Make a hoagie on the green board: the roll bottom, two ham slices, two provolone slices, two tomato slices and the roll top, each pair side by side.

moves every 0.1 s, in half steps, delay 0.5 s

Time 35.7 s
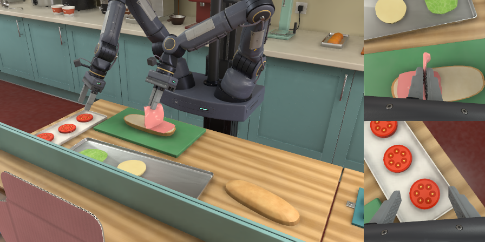C527 R402645566458587475449500586077e440536632 L473632533465586463428500569004e562543541

L464524530
L474518525
L483512519500500502540
L491506509500500502540
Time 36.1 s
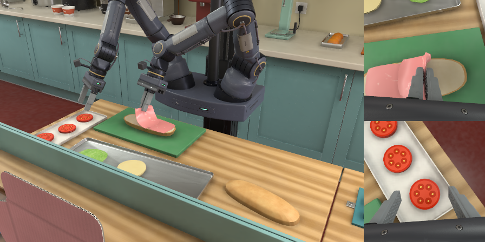C527 R402645566458587475449500586077e440536632 L462641544465586464429501570004e544548542

L498500502500500500540
L502498500500502500540
L502498502500502500540
L502498502500500500532
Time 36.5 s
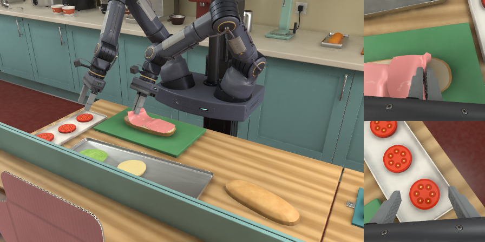C527 R402645566458587475449500586077e440536632 L456645550465586464429500570004e536552543

hold
hold
hold
hold
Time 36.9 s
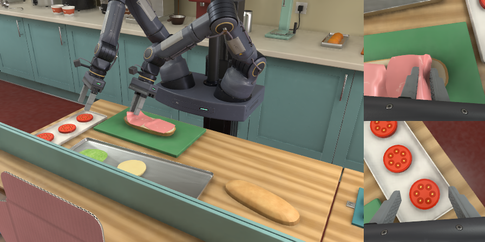C527 R402645566458587475449500586077e440536632 L455646550464586464429500571032e535552543

hold
hold
L502488500e507502495
L504474497500500500495
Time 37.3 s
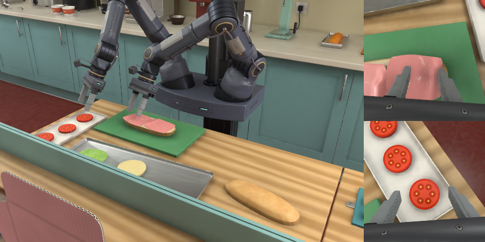C527 R402645566458587475449500586077e440536632 L455646550465586464429500570050e535552543

L503462481
L504456461
L505474432
L506494412498500500500
L506508400
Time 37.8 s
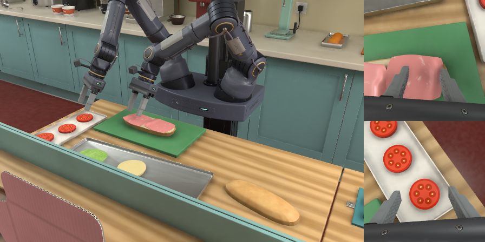C527 R402645566458587475449500586077e440536632 L455644550465586464429500570050e537552543

L506508400
L506508400498500500500
L506508402
L506508402
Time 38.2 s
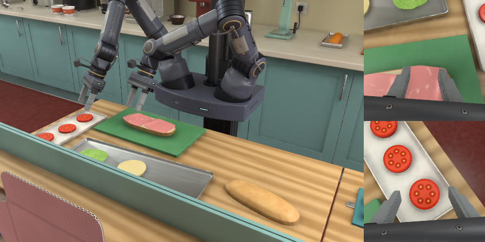C527 R402645566458587475449500586077e440536632 L456638539465586464429500570045e543551539

L506508400498500500500
L506506402
L506506402498500500500
L506506412498500500500
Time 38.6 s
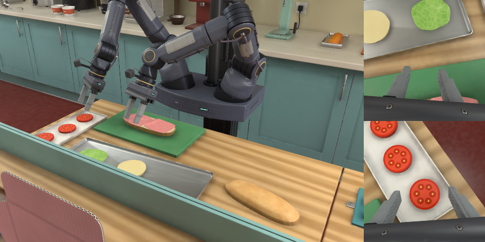C527 R402645566458587475449500586077e440536633 L457640517465586463429502570045e548556533

L504506422
L503504445
L504502465498500500500
L504498485
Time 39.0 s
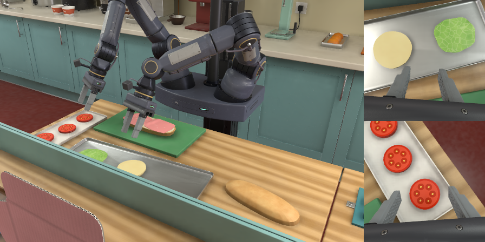C527 R402645566458587475449500586077e440536633 L458642496465586462429502570045e551563527

hold
hold
hold
hold
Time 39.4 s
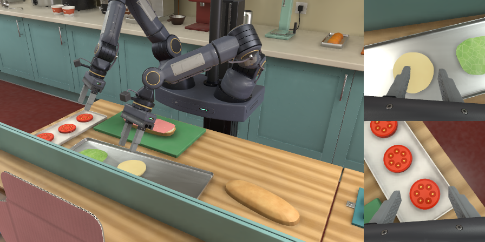C527 R402645566458587475449500586077e440536633 L459643481465586462429503571045e551569524

hold
L500498502
hold
L500498502
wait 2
L498508502
L495518505
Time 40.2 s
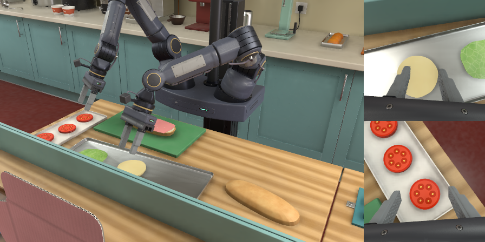C527 R402645566458587475449500586077e440536633 L459643480465585461429503571045e551569523

L487536508
L483548509
L485550508
L493538505
L499528504
L500518502
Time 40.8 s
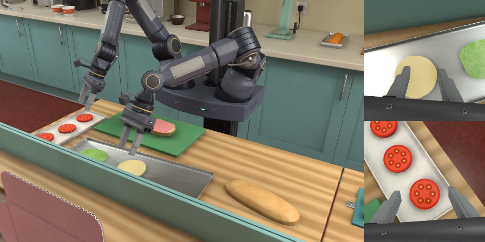C527 R402645566458587475449500586077e440536633 L457646480465585461429503571045e549571523

hold
L502502502
hold
L502502502500500500461
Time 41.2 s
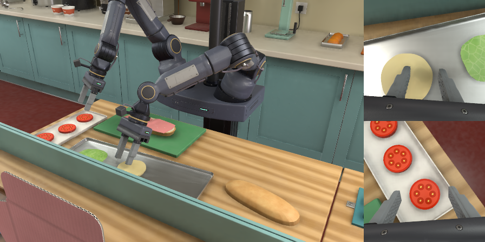C527 R402645566458587475449500586077e440536633 L455656481465585461429503570045e545575522

hold
hold
hold
hold
hold
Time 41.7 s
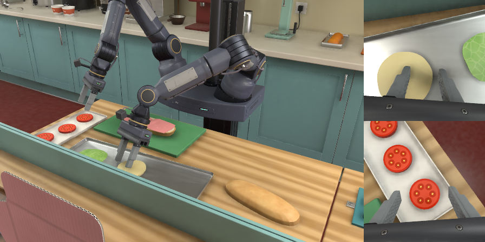C527 R402645566458587475449500586077e440536633 L454657481465585461429503570045e545576522

hold
hold
L502498502
L504486501
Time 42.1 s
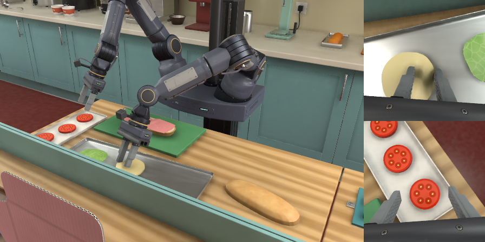C527 R402645566458587475449500586077e440536632 L455657481465585460429504570017e545576522

L506464501
L509438503
L506424513
L503422530
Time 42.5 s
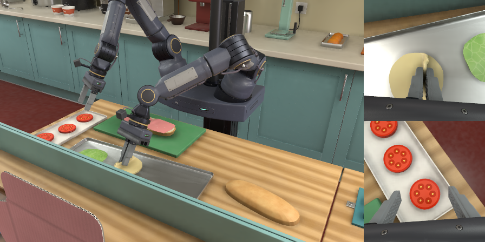C527 R402645566458587475449500586077e440536633 L455657481465585461429504570004e545576522

L499434533
L498454525
L500478512
L501488506
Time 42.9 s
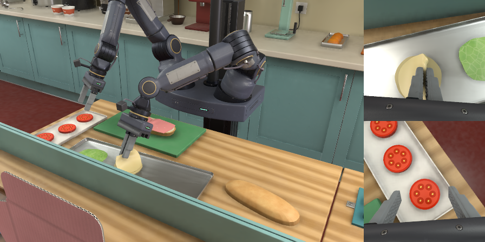C527 R402645566458587475449500586077e440536633 L456648481465585461429503570004e547572523

hold
hold
hold
hold
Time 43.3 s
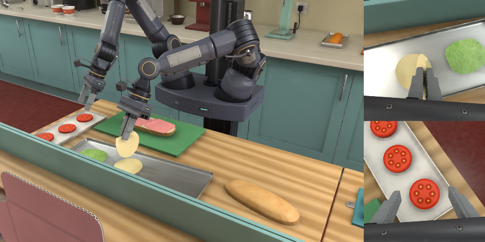C527 R402645566458587475449500586077e440536633 L455636487465585461429503570004e549564527

hold
L502500500
hold
hold
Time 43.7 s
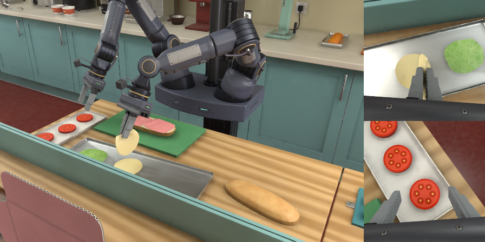C527 R402645566458587475449500586077e440536633 L455635487465585461429503570004e549564527

hold
hold
hold
hold
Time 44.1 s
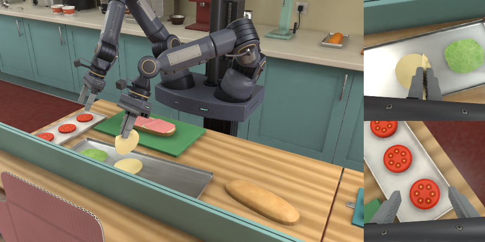C527 R402645566458587475449500586077e440536633 L455636487465585461429503570004e549564527

L512498510
L524496522
L545494539502500500500
L561494553e552466510
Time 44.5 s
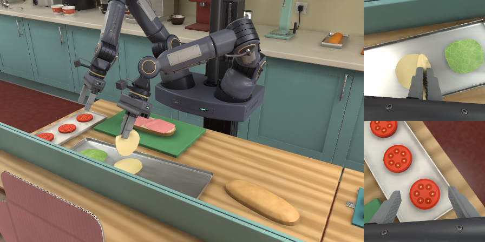C527 R402645566458587475449500586077e440536633 L455636487465585461429503570004e549564527

L573494563502500502500
L578492570
L581492572504500499500
L581494574
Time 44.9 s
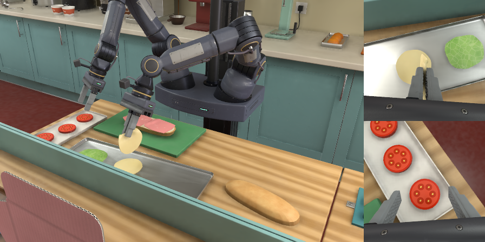C527 R402645566458587475449500586077e440536633 L460635492465585461429503571004e554560528

L579496574504500499500
L569498576
L540514574
L501530569502500500500
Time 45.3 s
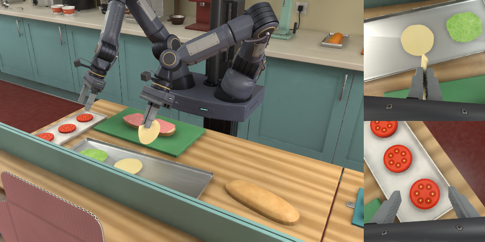C527 R402645566458587475449500586077e440536632 L476634506465586463429502571004e568550534

L473540557
L459540545e436526470
L457532537
L463526532
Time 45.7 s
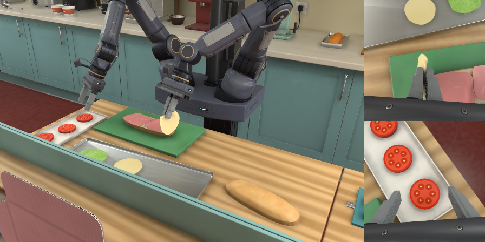C527 R402645566458587475449500586077e440536632 L489635522464586464429500570004e576542543

L472518525
L479512520500500500540
L489506510500500500540
L499502504500500500540
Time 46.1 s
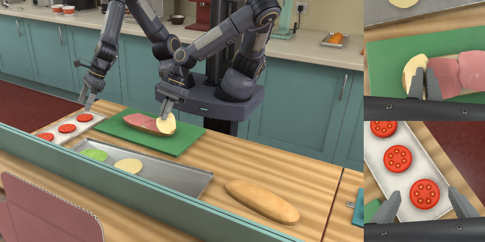C527 R402645566458587476449500586077e440536632 L481643532465587464429500570004e564546538

L502500502500500500540
L504498501500500500538
hold
hold
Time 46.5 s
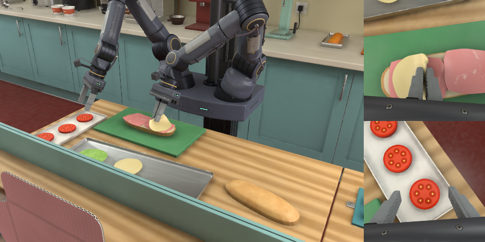C527 R402645566458587475449500586077e440536632 L476646536465587464429500570004e556548537

hold
hold
hold
L500488500
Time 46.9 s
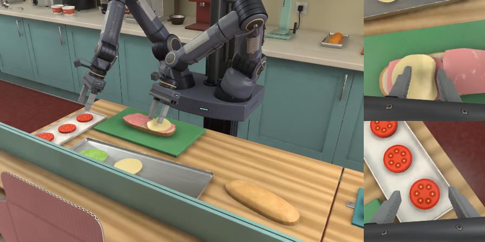C527 R402645566458587475449500586077e440536632 L477646536465587464429500570051e557548537

L500476498500500502495
L495462485
L490458465500500500500
L482474436498500498500
L474496415
L471510407498500500500
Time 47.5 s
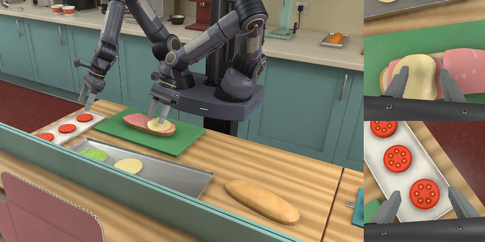C527 R402645566458587475449500586077e440536632 L477645536465587464429500570051e557548537

L470510406
L472508405496500501500e488546465
L472508405
L473510407496500501500
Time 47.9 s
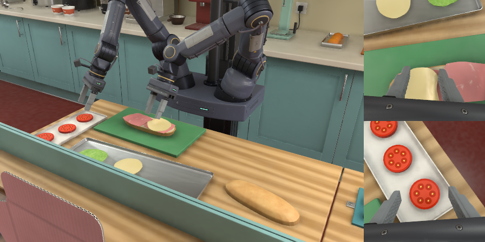C527 R402645566458587475449500586077e440536632 L473638526465587464429501570046e560548536

L473510409
L474508417498500500500
L478506425498500500500
L484504450
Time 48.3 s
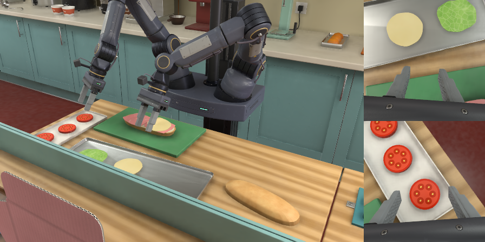C527 R402645566458587475449500586077e440536632 L468641508465586463429502570046e558555531

L491502469498500500500
L496498487
hold
hold
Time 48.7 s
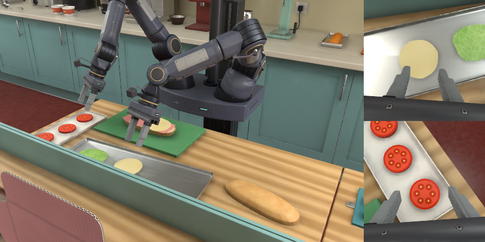C527 R402645566458587475449500586077e440536632 L462643488466586462429503570046e554565525

hold
hold
L495506505
L487518510
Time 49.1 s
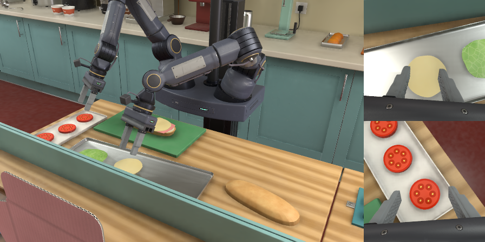C527 R402645566458587475449500586077e440536633 L459644479466586461429504570046e551570523

L475534518
L467544524
L473546521
L482542515
L493530507
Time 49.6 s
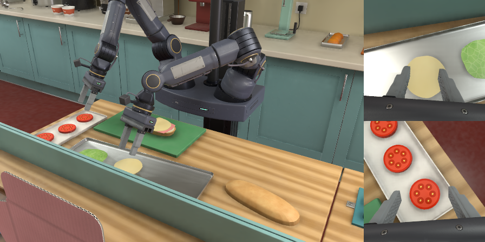C527 R402645566458587475449500586077e440536632 L458645480466586461429504570046e551570523

L499520504
hold
L502504502
hold
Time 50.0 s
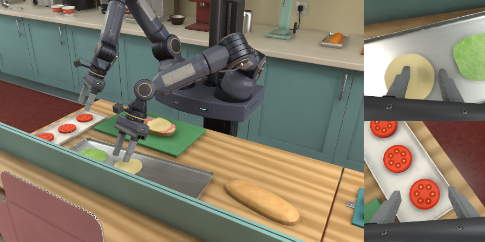C527 R402645566458587475449500586077e440536632 L452654484466586461429504570046e544575523

L502504502500500500461
hold
hold
hold
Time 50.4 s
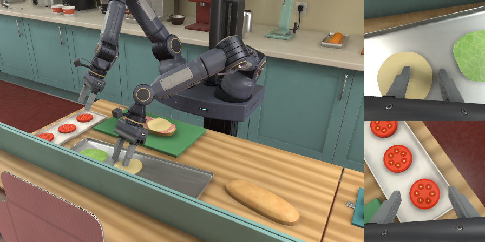C527 R402645566458587475449500586077e440536632 L451658484466585461429504570046e542577523

hold
hold
hold
L501506504502500500497
L503500504
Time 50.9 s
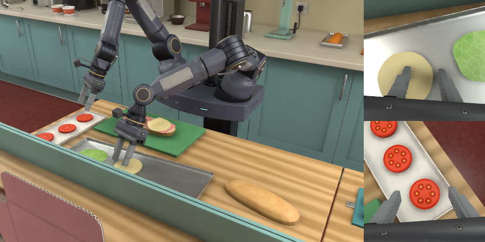C527 R402645566458587475449500586077e440536632 L451658484466585460429504570036e542577523

L504488501
L506466501
L505438505
L501422516500500502508
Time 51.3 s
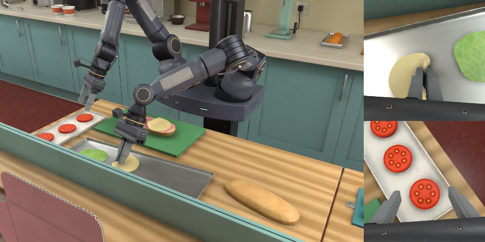C527 R402645566458587475449500586077e440536632 L451658484466585460429504570004e542577523

L497424531
L493436534
L494454525
L496476515
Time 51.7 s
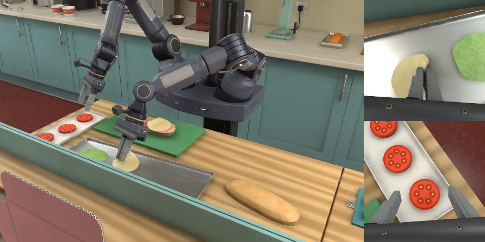C527 R402645566458587476449500586077e440536632 L452653484466585461429504570004e543575523

L501490506
hold
hold
hold
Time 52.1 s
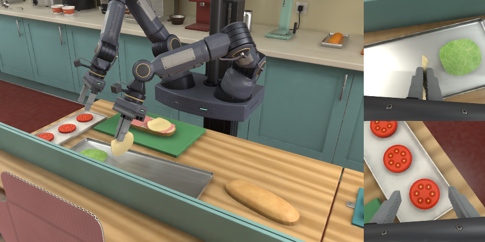C527 R402645566458587475449500586077e440536633 L451637490465585461429503570004e545566527

hold
hold
hold
L508498513
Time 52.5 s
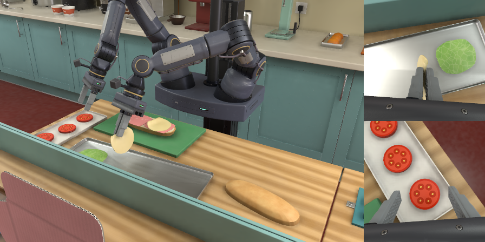C527 R402645566458587475449500586077e440536632 L450636491465585461429503570004e545565527

L515496528
L526494548
L538492569502500500500
L546490586
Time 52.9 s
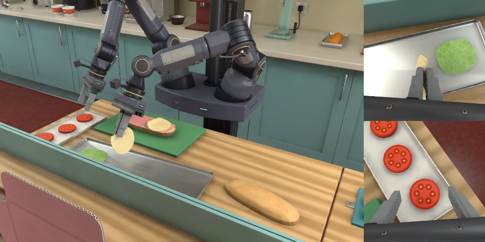C527 R402645566458587475449500586077e440536632 L450636491465585461429503570004e545565527

L549490591504500501500
L552492593
L550492593e530464523
L544494596502500500500
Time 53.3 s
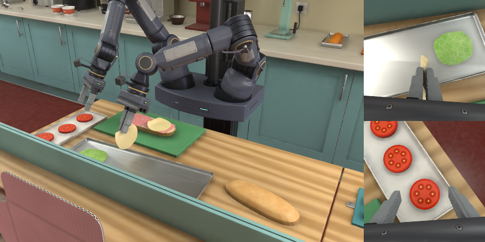C527 R402645566458587475449500586077e440536632 L455636500465585461429503570004e550559530

L535502592504500499500
L510514584
L483528572
L464538554
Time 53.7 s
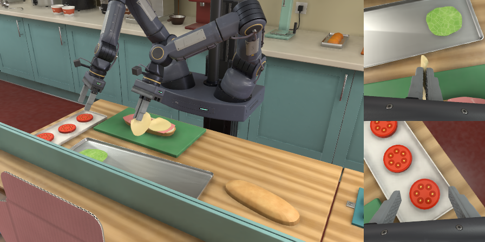C527 R402645566458587475449500586077e440536632 L466634521465586462429502570004e557549536

L458538543
L459532537500500502500
L463526532
L474518525
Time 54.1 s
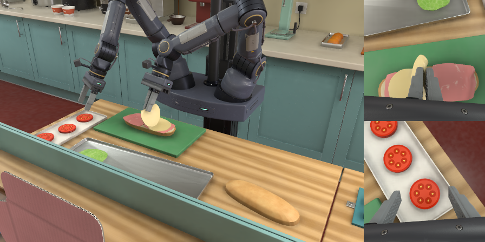C527 R402645566458587475449500586077e440536632 L468637538465586464429501570004e553546540

L481512517500500500540
L491504509500500500540
L499500504500500502540
L502498500500500502540
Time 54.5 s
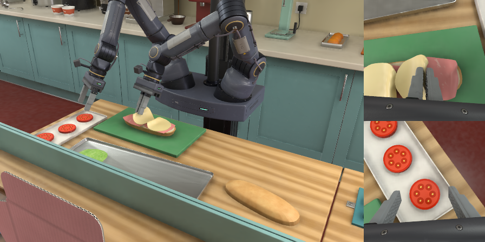C527 R402645566458587475449500586077e440536632 L459644546465586464429500570004e540551541

L504498499500500500532
hold
hold
hold
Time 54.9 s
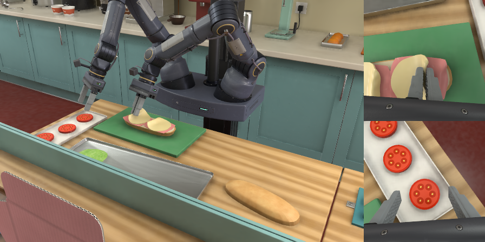C527 R402645566458587475449500586077e440536632 L456646549464586464429500570018e536553541

hold
hold
hold
R500510500 L500486500
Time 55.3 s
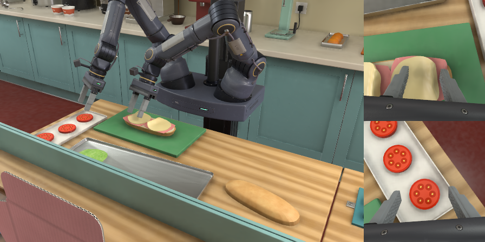C527 R402645566458587475449500586077e440536632 L456646548464586464429500570050e536553541

R496526499 L504472497500500500540
R494542499 L519460481500492500540
R496552499 L540458459500484500540
R500548498 L558472436500476500540
R502532500500500500486 L572492419500468500540e557488487
R502514502 L577502415500466500540e552492485
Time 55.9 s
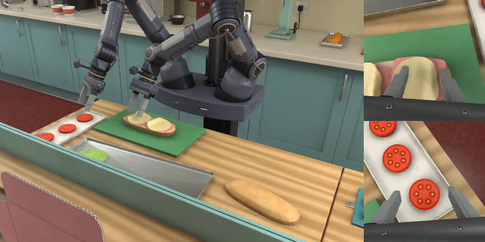C527 R402648566458587475449500586077e439537630 L456643548464586464429500570050e538552542

L579502414498466500527e551492490
L578502416498466500500
L578502416500466500500
L577502415500466500500
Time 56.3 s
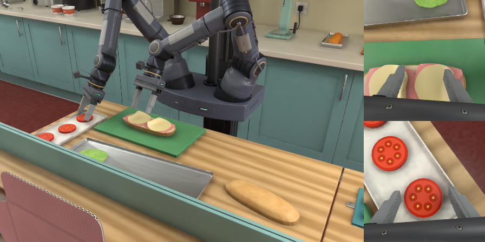C527 R401657565458587476449500586077e436542623 L467638536471586458418500557077e549547541

L576500417500466500500
R500500502500500500497 L577500415500464498500
L576502419500466498500
L576502419498466500500
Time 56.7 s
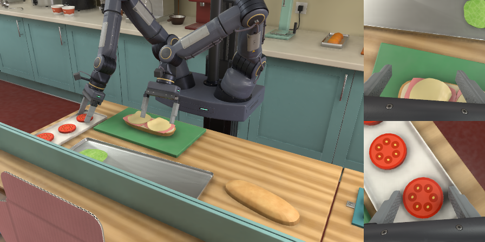C527 R401658566458587475449500586077e436542623 L482639519481586453407500537104e557546540

L578500416498466500500
L576500419500466500500
L576502421500466500500e521516482
L578502418498466500500e519520481
